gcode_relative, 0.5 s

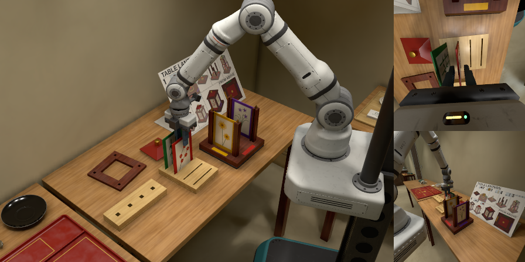R 561 52 148, -5 2 -100, -93 37 6, 22. Base. Camera 150 1284 1193, 22 -76 -61, -96 -28 0

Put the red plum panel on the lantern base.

G91 G1 X-0.3 Y0.4 Z-3.7 A0.0 B0.0 C0.0 S0.3
